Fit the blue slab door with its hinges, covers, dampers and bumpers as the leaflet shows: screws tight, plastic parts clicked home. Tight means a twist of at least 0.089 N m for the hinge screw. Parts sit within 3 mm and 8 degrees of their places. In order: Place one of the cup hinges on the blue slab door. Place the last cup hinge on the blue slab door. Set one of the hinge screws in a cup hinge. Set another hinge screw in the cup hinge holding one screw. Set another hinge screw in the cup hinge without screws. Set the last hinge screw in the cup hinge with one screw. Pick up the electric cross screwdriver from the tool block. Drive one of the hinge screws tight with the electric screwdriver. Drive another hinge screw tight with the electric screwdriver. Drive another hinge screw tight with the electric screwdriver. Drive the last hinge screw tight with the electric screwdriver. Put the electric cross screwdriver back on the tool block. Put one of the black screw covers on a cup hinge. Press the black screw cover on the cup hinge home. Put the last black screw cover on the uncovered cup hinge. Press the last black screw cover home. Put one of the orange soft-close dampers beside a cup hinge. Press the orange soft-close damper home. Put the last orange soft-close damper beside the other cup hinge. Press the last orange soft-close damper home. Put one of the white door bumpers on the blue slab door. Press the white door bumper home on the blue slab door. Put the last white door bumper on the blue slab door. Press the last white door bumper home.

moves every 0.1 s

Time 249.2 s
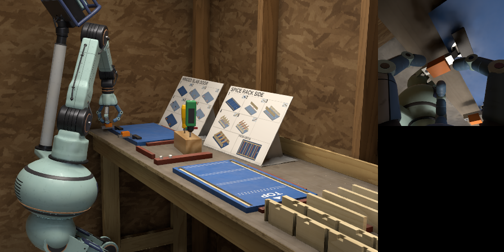C511 R397624891500600500586500449046t500466638i525515633m475515633e396514818

R500511500t500505495
R500506500
Rt500501498
hold
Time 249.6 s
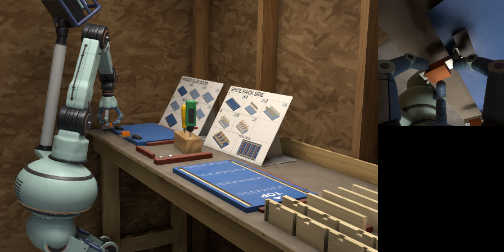C511 R397627891500600500586500449043t500471633i525515633m475515633e397514819

Rt500507500i490494500m510494500
Rt500511500
Rt500503499i497499498m502498498
Rt500498500i497498500m503498500
